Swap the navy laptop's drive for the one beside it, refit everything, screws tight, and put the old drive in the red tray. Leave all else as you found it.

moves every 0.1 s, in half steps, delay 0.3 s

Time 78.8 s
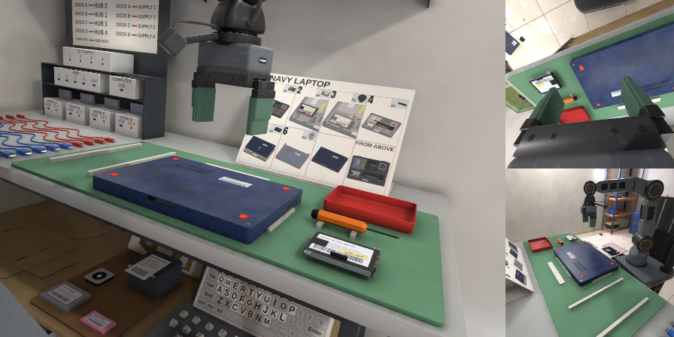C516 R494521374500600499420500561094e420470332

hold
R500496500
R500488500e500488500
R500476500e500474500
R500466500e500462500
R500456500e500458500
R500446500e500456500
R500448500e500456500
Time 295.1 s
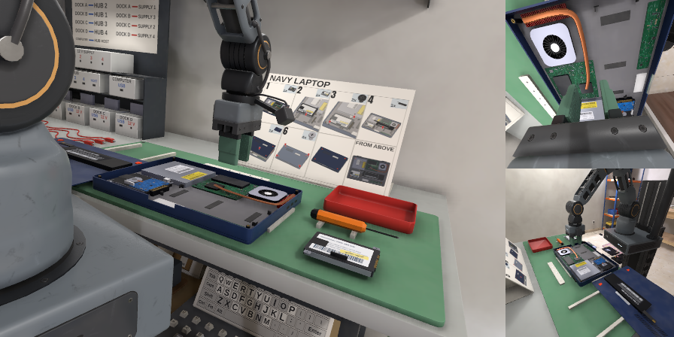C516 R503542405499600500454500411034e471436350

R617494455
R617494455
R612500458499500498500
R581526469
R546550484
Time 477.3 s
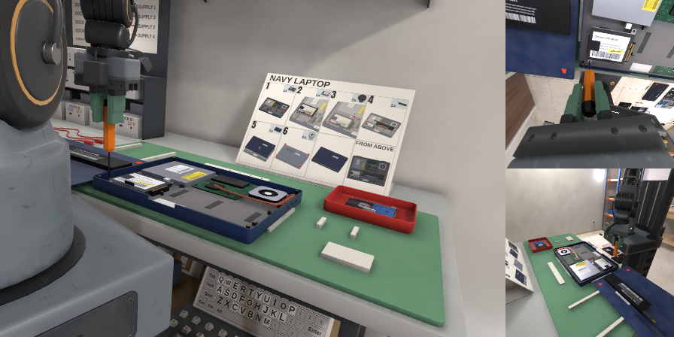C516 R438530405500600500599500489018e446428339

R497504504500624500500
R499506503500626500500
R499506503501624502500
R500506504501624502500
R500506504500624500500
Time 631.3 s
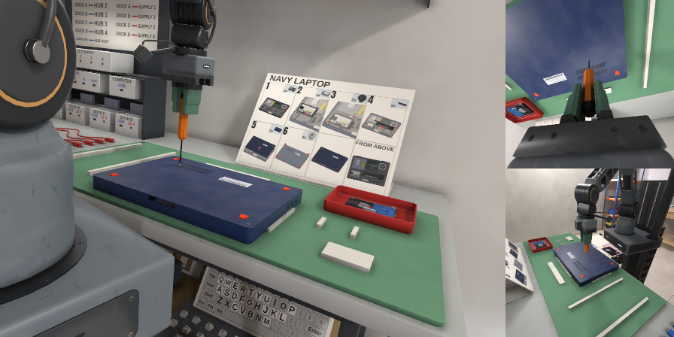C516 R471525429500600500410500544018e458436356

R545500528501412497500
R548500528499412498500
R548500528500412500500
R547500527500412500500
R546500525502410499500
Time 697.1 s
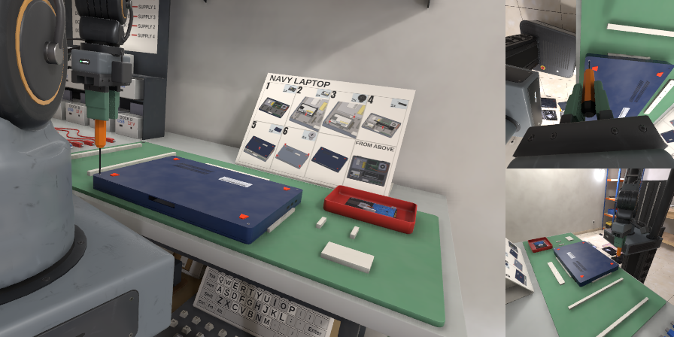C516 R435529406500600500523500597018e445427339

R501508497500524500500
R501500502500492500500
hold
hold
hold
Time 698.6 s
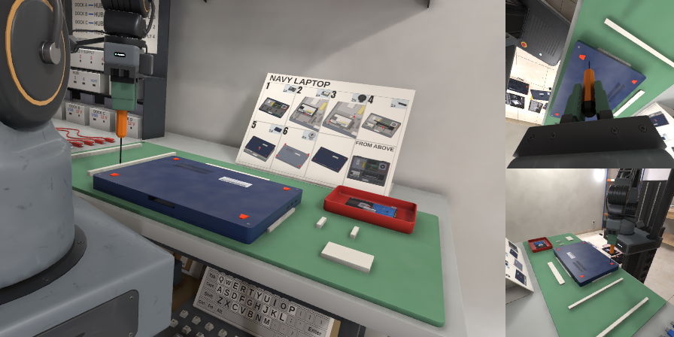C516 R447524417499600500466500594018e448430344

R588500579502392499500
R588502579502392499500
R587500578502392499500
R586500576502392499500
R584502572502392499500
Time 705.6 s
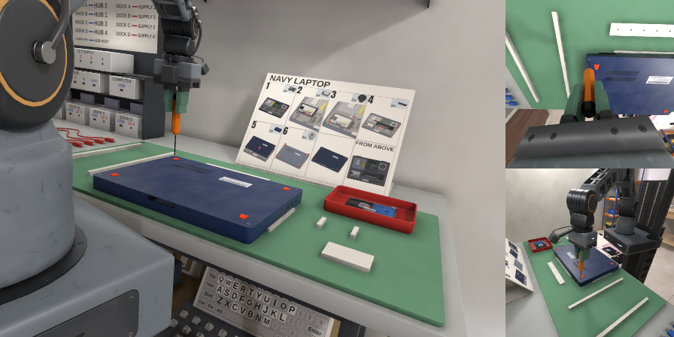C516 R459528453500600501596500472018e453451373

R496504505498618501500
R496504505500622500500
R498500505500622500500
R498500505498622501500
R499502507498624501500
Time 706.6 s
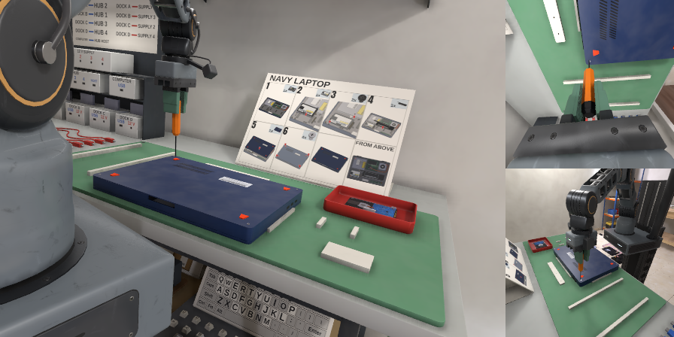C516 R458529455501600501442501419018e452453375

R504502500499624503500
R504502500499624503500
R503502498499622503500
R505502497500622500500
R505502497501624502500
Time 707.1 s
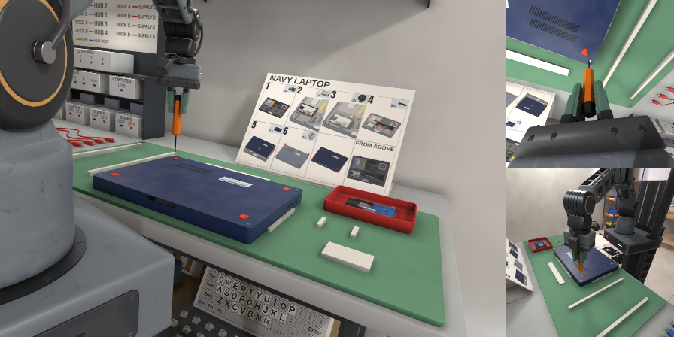C516 R459529456500600500400500506018e453454375

R504502495501624502500
R502502495501624502500
R500502496500624500500
R500502496500622500500
R499502494500622500500
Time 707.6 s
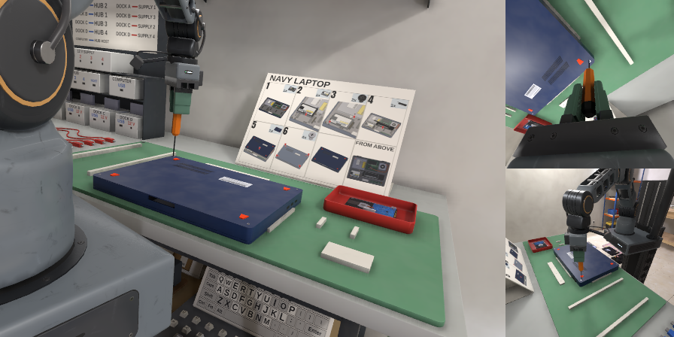C516 R461529454500600500472500596018e454453374

R497502495501624502500
R496502497500624500500
R496502497500622500500
R496502497500614500500
R497502499502574499500
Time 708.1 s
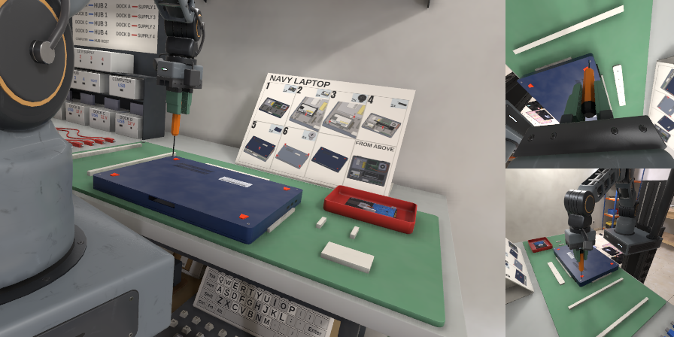C516 R460529453499600500575501567018e454452373

hold
R500502500499504498500
hold
hold
R500500500
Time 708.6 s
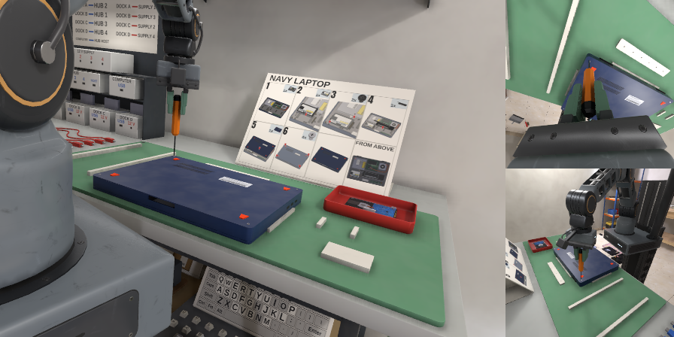C516 R459529453500600500598500518018e453451373

R500498500
hold
R501496502
R501494502
R500490500
R500486500
R500482500
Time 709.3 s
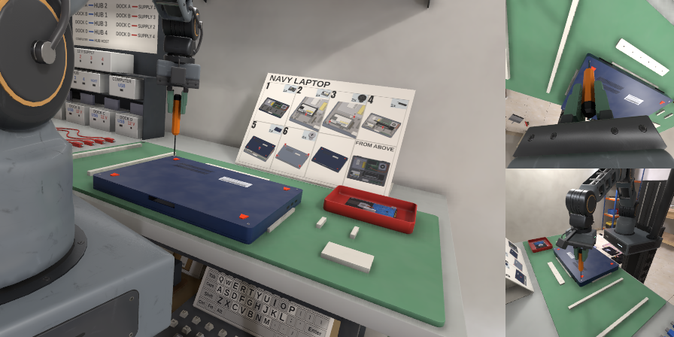C516 R459528453500600500598500518018e453451373

R500488500
hold
hold
hold
hold
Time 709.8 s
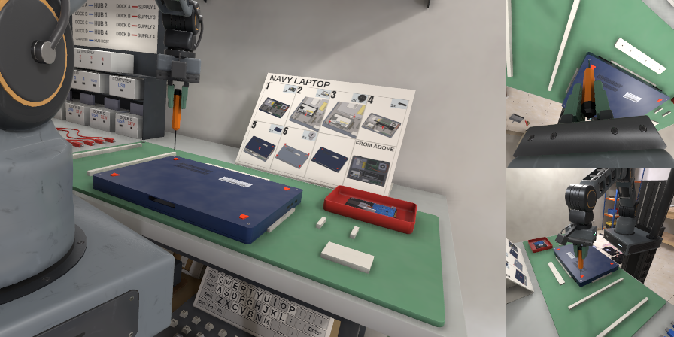C516 R459526453500600500598500518018e453451372

hold
R503500498500454500500
R507500496500408500500
R509498500500388500500
R508498502500388500500
R506500506500386500500
R504500507500386500500
R502500508500386500500
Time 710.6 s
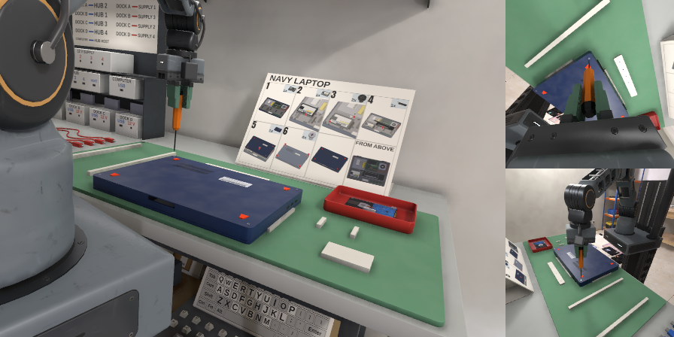C516 R461525453500600500561500579018e454451372

R500500509500386500500
R499500510502386499500
R498500508502386499500
R494500506500386500500
R494500506500386500500
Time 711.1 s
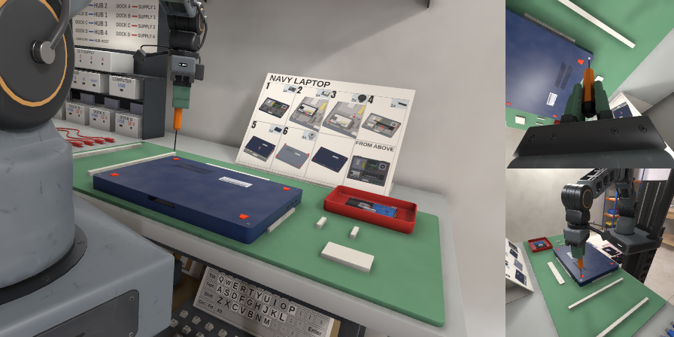C516 R461526455500600500463500593018e454453374

R491500505500386500500
R492500502500386500500
R491500500500386500500
R493500499502386499500
R492498498502386499500
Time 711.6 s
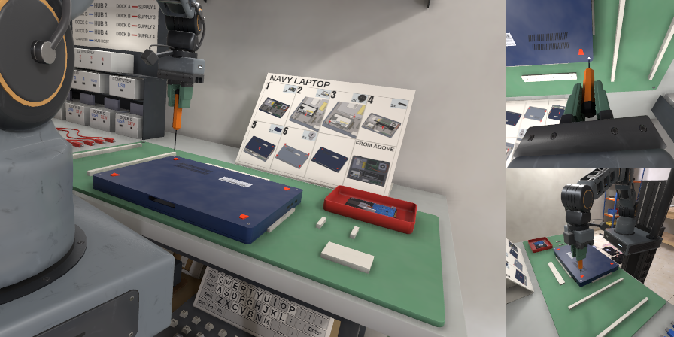C516 R459526457500600500401500515018e453454375

R493498495499386498500
R494500494499386498500
R494500494500386500500
R495500491500386500500
R497498490500386500500
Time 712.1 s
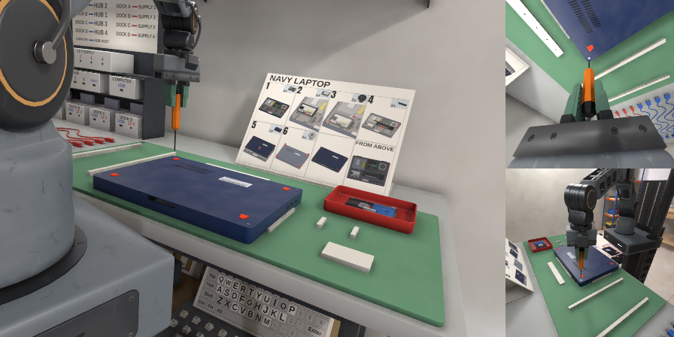C516 R457526456500600500437500422018e452453374

R501500490500386500500
R502500492500386500500
R505500493500386500500
R505498493502386499500
R508498493502386499500
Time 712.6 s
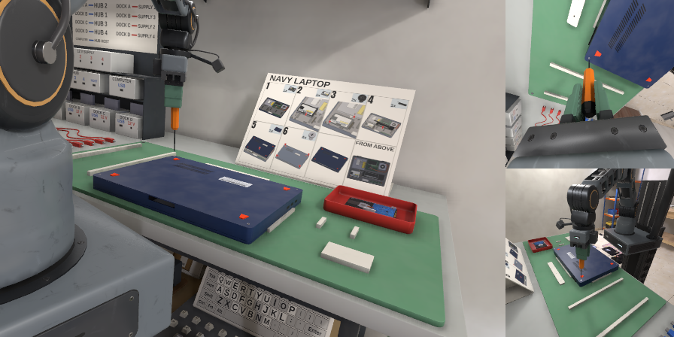C516 R457526454500600500535500406018e452451373

R506498494500394500500
R505500497500432500500
R502500499500474500500
hold
hold
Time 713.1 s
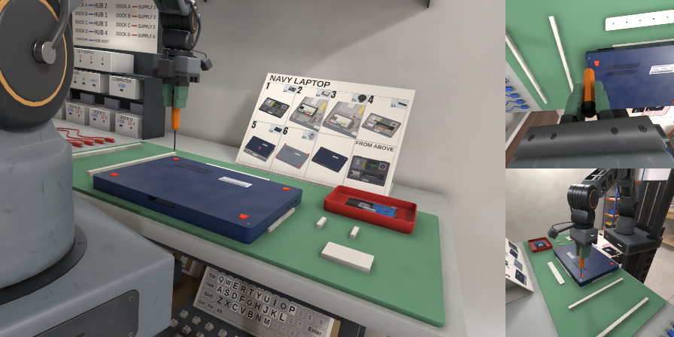C516 R458525452500600500595500470018e453450372

R500500500500500500500
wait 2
R500506500
R500512500
R500512500
R501510502
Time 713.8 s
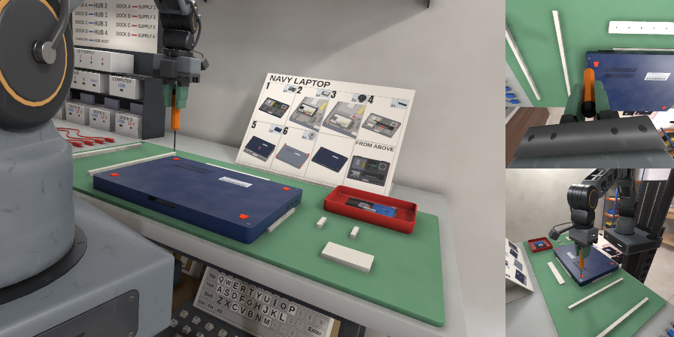C516 R458526452500600500596500472018e453450372

R500508500
R500506500500508500500
R497502502500548500500
R495502503500594500500
R494504506501618502500
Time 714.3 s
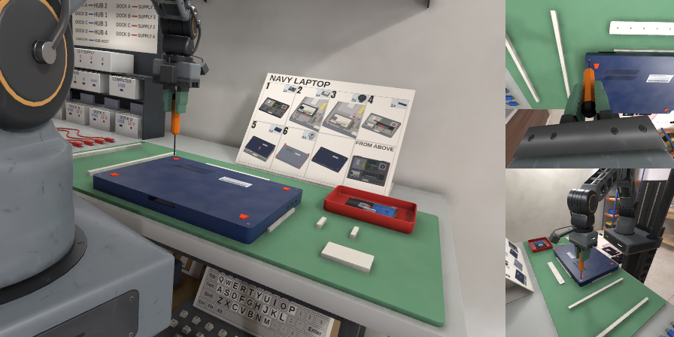C516 R458528452500600500595500470018e453451372

R495504507501622502500
R496504509498624501500
R497504511498624501500
R500504509500624500500
R502504508501622502500
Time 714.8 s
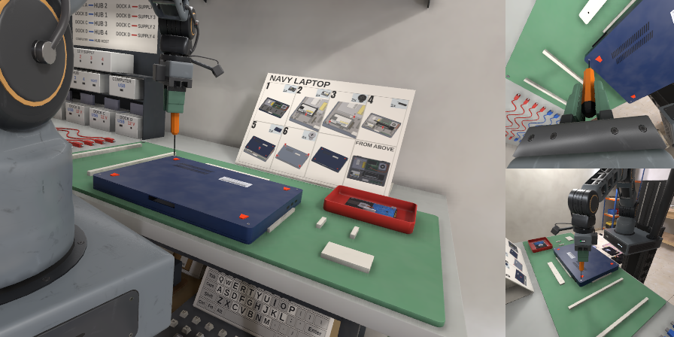C516 R457528454500600500527500404018e452452374

R505504509501622502500
R507504508500624500500
R507504505500624500500
R509504504500624500500
R510504501500622500500
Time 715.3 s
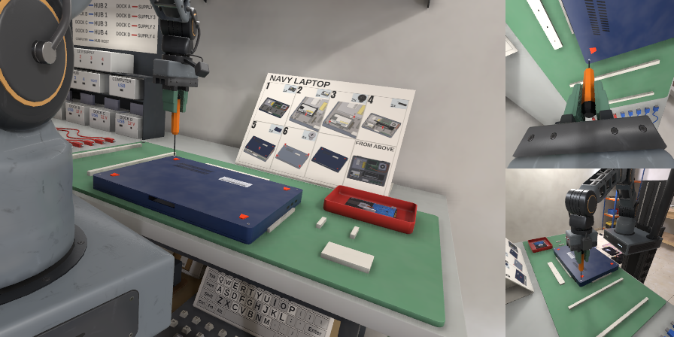C516 R458528456500600500425500434018e452454375

R510504501500622500500
R511504499500624500500
R510504497500624500500
R508504493500624500500
R505504493500624500500
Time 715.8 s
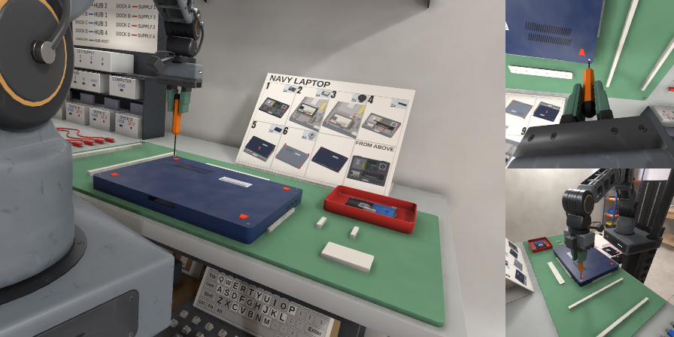C516 R460528456500600500408500539018e453455376

R504504491500622500500
R502504492500622500500
R500504491500624500500
R498504492500624500500
R495504491500624500500
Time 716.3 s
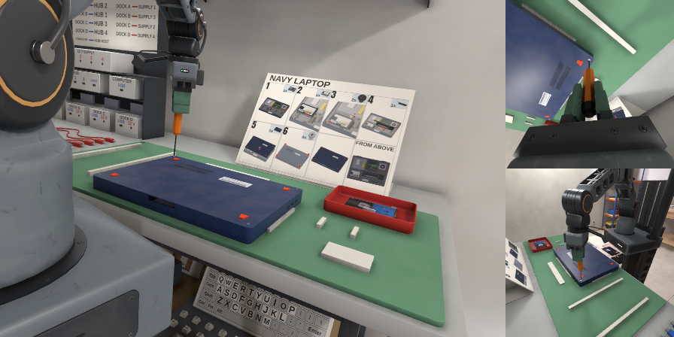C516 R461528454500600500495500600018e454453374

R493504492500622500500
R493504495501622502500
R494504497501616502500
R495504498498574501500
R497504499500528500500
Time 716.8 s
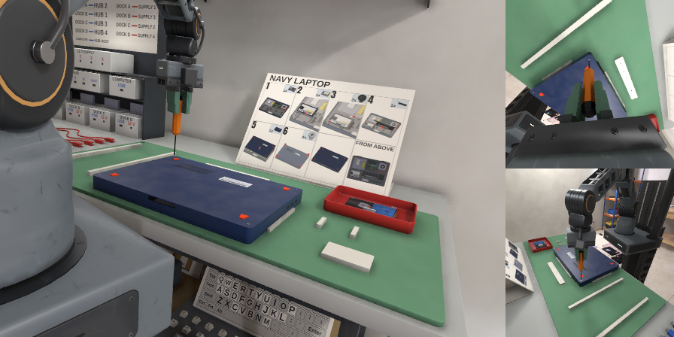C516 R460529452500600500588500548018e453451373

hold
hold
R500500500
R501494502500490500500
R504494503500450500500
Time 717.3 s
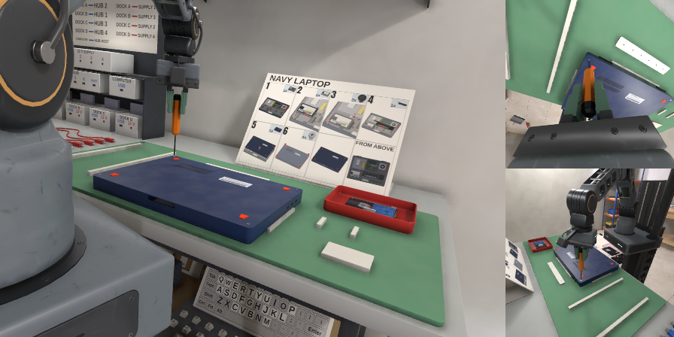C516 R459529452500600500599500517018e453450372

R506496503500406500500
R507500505500382500500
R507498505500378500500
R506498506500376500500
R504500507500376500500
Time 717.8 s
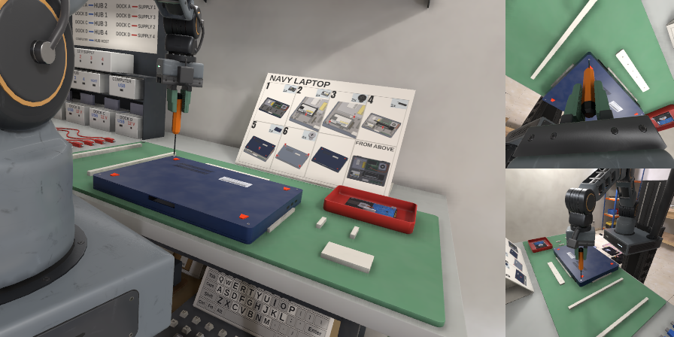C516 R460528453500600500574500567018e454451373

R501502511500378500500
R499500510502378499500
R498498508502376499500
R495498507502376499500
R494500506499378498500
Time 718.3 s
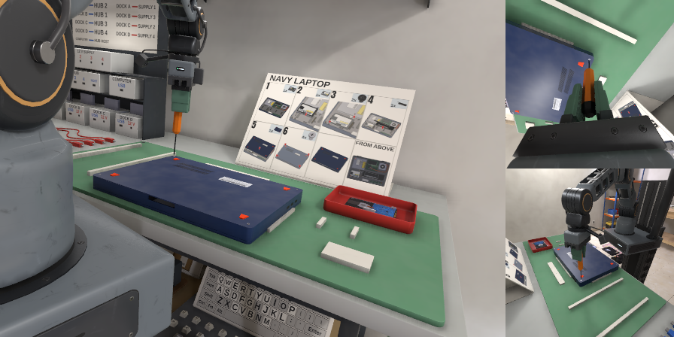C516 R461528455500600500472500596018e454453374

R491502505499378498500
R490500503500376500500
R491500500500376500500
R493498499500378500500
R492500498500378500500
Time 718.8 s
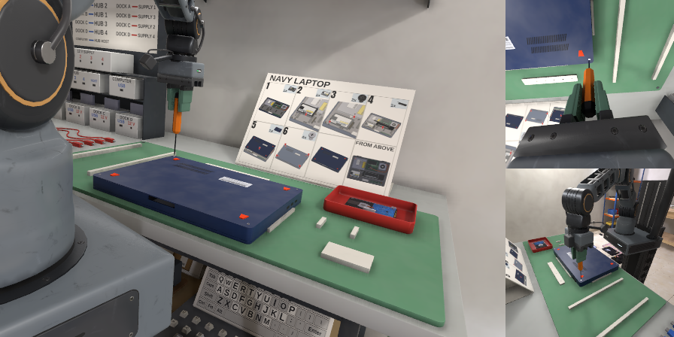C516 R459528457500600500401500516018e453454375

R493500495500376500500
R493500492500376500500
R495498491502376499500
R497500490502378499500
R500500491500378500500
